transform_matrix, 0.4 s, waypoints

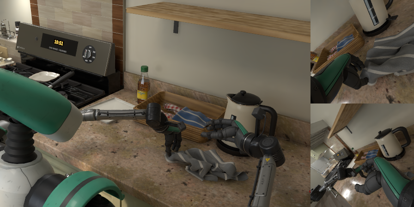R 531 -270 1147, -18 95 -26, 98 18 -1, 50, tips 15 14 125, 21 79 126, 4 79 126, -12 80 122, -28 81 109. L 643 -92 944, 3 -5 -100, -100 0 -3, 31, tips 15 -24 125, 21 -70 126, 4 -70 125, -13 -70 122, -27 -72 110. Base. Camera -314 -604 1638, 77 48 -42, 55 -84 4
right matrix: -0.038 0.984 -0.176 0.531 0.254 0.179 0.950 -0.270 0.966 -0.009 -0.257 1.147; gripper: 0.050; thumb: 0.015 0.014 0.125; index: 0.021 0.079 0.126; middle: 0.004 0.079 0.126; ring: -0.012 0.080 0.122; little: -0.028 0.081 0.109
left matrix: -0.004 -1.000 0.027 0.643 -0.999 0.003 -0.050 -0.092 0.050 -0.027 -0.998 0.944; gripper: 0.031; thumb: 0.015 -0.024 0.125; index: 0.021 -0.070 0.126; middle: 0.004 -0.070 0.125; ring: -0.013 -0.070 0.122; little: -0.027 -0.072 0.110
base: 0.000 0.000 0.000

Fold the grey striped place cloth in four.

right matrix: -0.035 0.985 -0.168 0.531 0.257 0.171 0.951 -0.271 0.966 -0.010 -0.259 1.146; little: -0.028 0.082 0.109
left matrix: -0.005 -1.000 0.024 0.643 -0.999 0.004 -0.049 -0.092 0.049 -0.025 -0.998 0.932; gripper: 0.037; thumb: 0.015 -0.021 0.124; index: 0.021 -0.073 0.126; middle: 0.004 -0.074 0.125; ring: -0.013 -0.074 0.122; little: -0.027 -0.075 0.110
